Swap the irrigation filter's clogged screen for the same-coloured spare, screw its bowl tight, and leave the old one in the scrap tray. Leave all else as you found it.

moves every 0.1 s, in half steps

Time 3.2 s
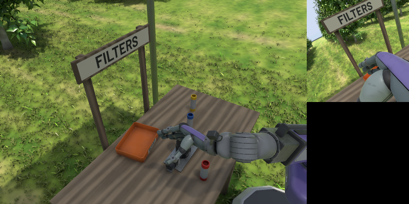C539 R500633361412544483480498598093t515490622i521603619m504605623r487605619l472601598e572625352

R502498501
R502496501
R501488502e500488500
R501476502e499476498
R501462502e499464498
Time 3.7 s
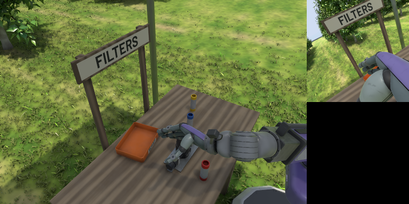C539 R500631361412544483480498598093t515490622i521603619m504605623r487605619l472601598e572623352

R502452501e499454498
R502442501e499446498
R502440501e499444498
R501450502e500450500
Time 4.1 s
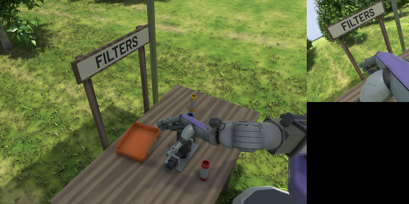C539 R500621361412544483480498598093t515490622i521603619m504605623r487605619l472601598e572613352

R501456502e500456500
R501456502e498458501
R502452501e500454500
R502450501e500452500
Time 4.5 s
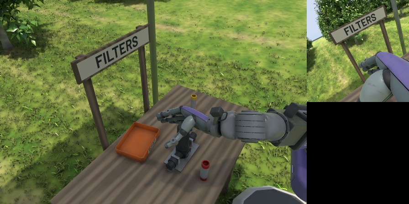C539 R500613361412544483480498598093t515490622i521603619m504605623r487605619l472601598e572605352

R502452501e500454500
R501458502e499458498
R501458502e500458500
R501458504e499458498
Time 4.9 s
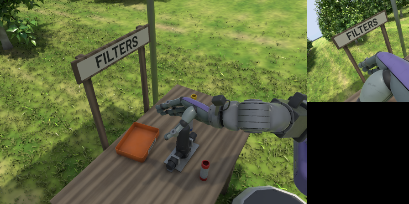C539 R500605361412544483480498598093t515490622i521603619m504605623r487605619l472601598e572597352

R503452503e500454500
R502448501e500450500
R502450501e499452498
R501450502e498452499
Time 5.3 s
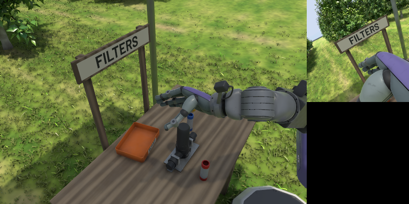C539 R500597361412544483480498598093t515490622i521603619m504605623r487605619l472601598e572588352

R501450502e499450498
R501446502e498448499
R502450501e499452498
R503458503e502458499
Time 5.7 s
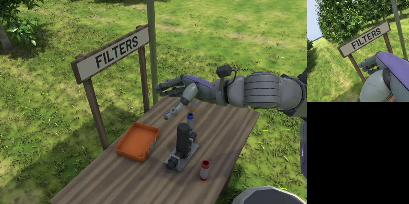C539 R500586361412544483480498598093t515490622i521603619m504605623r487605619l472601598e572578352

R503472503e502472499
R503484503
R501492502
hold
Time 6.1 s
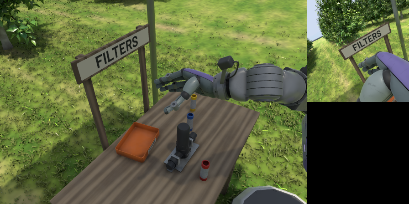C539 R500583361412544483480498598093t515490622i521603619m504605623r487605619l472601598e572575352

hold
hold
hold
B495497500
R502498501 B483490500
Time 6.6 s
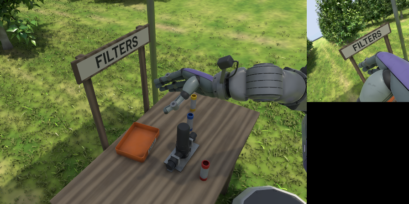C539 R500583361412544483480498598093t515490622i521603619m504605623r487605619l472601598e573575352

B472483500
B468480500
B474484500
hold
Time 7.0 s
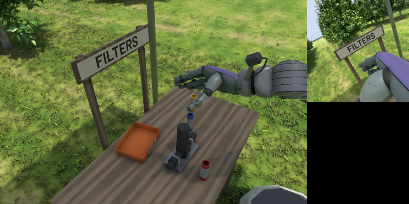C539 R513582362412544483480498598093t515490622i521603619m504605623r487605619l472601598e586575353

hold
hold
hold
hold
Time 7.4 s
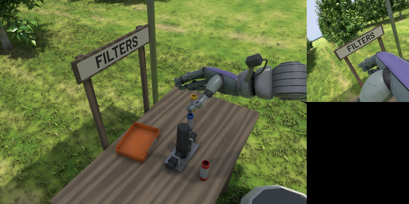C539 R514583362412544483480498598093t515490622i521603619m504605623r487605619l472601598e586575353

hold
hold
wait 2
Ri501500500r500493502l500498501
Ri502500500m501500500r500464501l501481507
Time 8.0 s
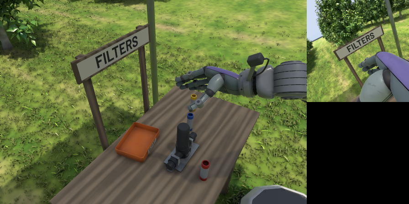C539 R514583362412544483480498598093t515490622i521603619m504605623r487604620l472601599e587575353

Rm502500500r501441485l504457503
Ri502500500m502500500r503438464l509439482
Rr505460461l509450468
Rr503483471
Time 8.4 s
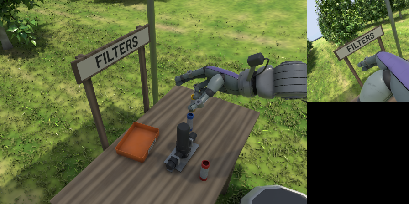C539 R514583362412544483480498598093t515490622i524603619m506605623r490536592l479541589e587575353

Rl503492483
Rr500498494
R503506510499502496500t500504500i500497501m500496500r500499497l501499497
R502520520498506488500t500505500i500496501m500495500
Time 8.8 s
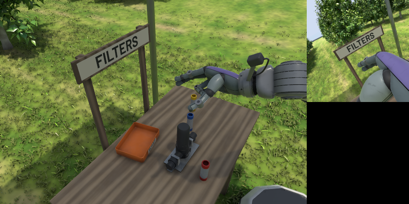C539 R514583362412544483480498598093t515490622i524603619m506605623r491531579l481533572e586575353

R502536535497510478500t500505500m500495500l501500499
R502550548497514470500t500505500m500495500
R504560555498516465500t500505500m500495500
R503566560497518461500t500504500i500497501
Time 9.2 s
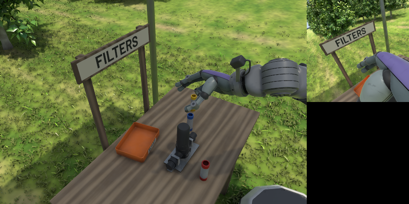C539 R515592370420559489488503599086t515498622i524599620m506598623r491531578l481532571e582575357

R503566560497518461500i500496502m500497500
R501566560496518459500
R502566562496518459500
R501566560496518459500
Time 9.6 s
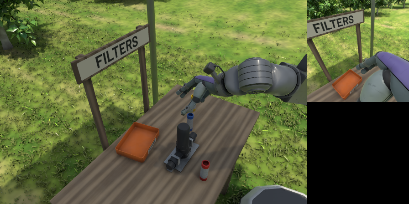C539 R516606381436577496501506600081t515499622i524595622m506595623r491531578l481532571e573577362

R501568560497518461500
R501568560497518461500
R501568558497518461500
R501568558496518459500
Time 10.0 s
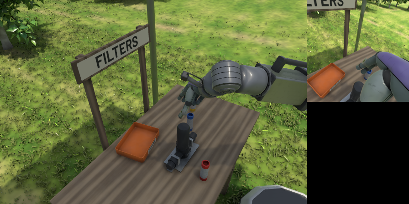C539 R516620392457590500514507599081t515500622i524595622m506595623r491531578l481532571e561582369

R501570558496518459500
R501570558497516461500
R500572556497516461500
R499570552497516463500
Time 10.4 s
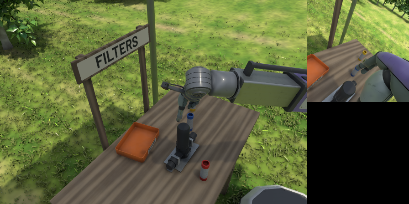C539 R517634403482598501526504596081t515500622i524595622m506595623r491531578l481532571e547590378

R500562542496516468500
R501550531499512475500
R501530518499508484500
hold
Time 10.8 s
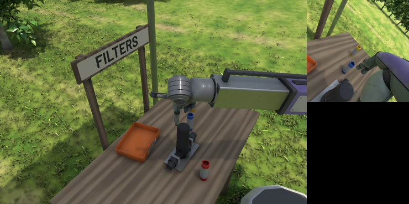C539 R517644409498600500534500594081t515500622i524595622m506595623r491531578l481532571e536598384

R502502501
hold
hold
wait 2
R503496503
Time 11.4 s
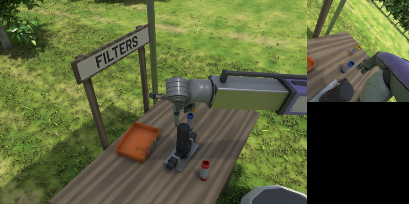C539 R517645409500600500535500594081t515500622i524595622m506595623r491531578l481532571e536598384

R505494503
hold
hold
hold
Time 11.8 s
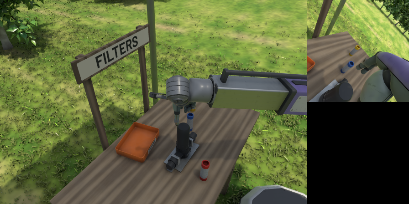C539 R518644409500600500535500594081t515500622i524595622m506595623r491531578l481532571e536598384

R507518502500508500500t500502500i500498501m500498500
R512540505500516500500t500505500i500495501m500495500
R517566509498526501500
R520574511498530501500t500504500i500495501m500495500
